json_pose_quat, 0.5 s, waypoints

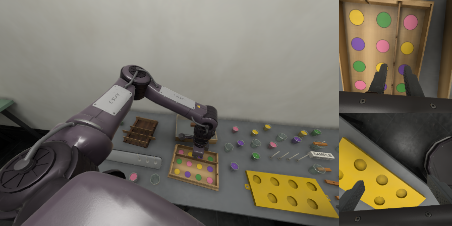R 440 -425 1014, 0 0 -100, -93 36 0, 110. L 447 80 938, 1 0 -100, 95 30 1, 28. Base. Head 32 46. Camera 124 40 1562, 58 37 -72, 54 -84 0
{"right": {"position": [0.440, -0.425, 1.014], "rotation": [0.001, 0.565, -0.825, 0.001], "gripper": 0.110}, "left": {"position": [0.447, 0.080, 0.938], "rotation": [0.003, 0.590, 0.808, 0.002], "gripper": 0.028}, "base": [0.000, 0.000, 0.000], "head": [0.566, 0.808]}

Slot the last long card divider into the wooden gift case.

{"right": {"position": [0.439, -0.424, 1.015]}, "left": {"position": [0.434, 0.186, 0.969], "rotation": [0.001, 0.593, 0.805, 0.002]}}
